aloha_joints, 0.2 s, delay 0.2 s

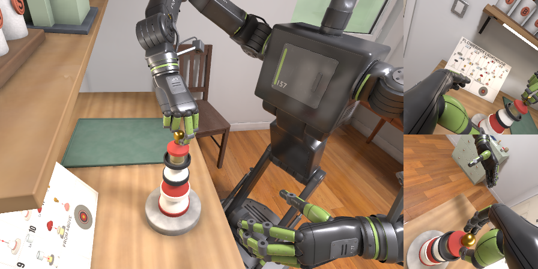R joints 124 29 -128 92 -30 45 127, 482 -56 299, 1 -2 -100, 8 100 -1, 28, tips 16 24 124, 24 65 126, 6 69 126, -10 43 57, -22 42 51. L joints 63 78 -75 111 142 -20 11, 475 197 289, -1 -93 -37, -100 1 0, 96, tips 15 12 123, 21 -106 124, 4 -106 125, -13 -107 122, -28 -104 102. Torso joints 474. Base. Camera 756 286 625, -57 -57 -59, -76 64 12
[1.097, 1.359, -1.306, 1.943, 2.472, -0.344, 0.197, 1.00, 0.015, 0.012, 0.123, 0.021, -0.106, 0.124, 0.004, -0.106, 0.125, -0.013, -0.107, 0.122, -0.028, -0.104, 0.102, 2.160, 0.504, -2.232, 1.607, -0.532, 0.781, 2.210, 0.30, 0.016, 0.024, 0.124, 0.024, 0.065, 0.126, 0.006, 0.069, 0.126, -0.010, 0.043, 0.057, -0.022, 0.042, 0.051, 0.474, 0.000, 0.000, 0.000]

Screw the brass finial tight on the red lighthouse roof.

[1.016, 1.310, -1.299, 1.940, 2.480, -0.277, 0.130, 1.00, 0.015, 0.012, 0.123, 0.021, -0.106, 0.124, 0.004, -0.106, 0.125, -0.013, -0.107, 0.122, -0.028, -0.104, 0.102, 1.914, 0.327, -1.989, 1.160, -0.518, 1.469, 1.493, 0.39, 0.016, 0.021, 0.124, 0.024, 0.072, 0.126, 0.006, 0.074, 0.126, -0.010, 0.041, 0.064, -0.021, 0.039, 0.059, 0.474, 0.000, 0.000, 0.000]
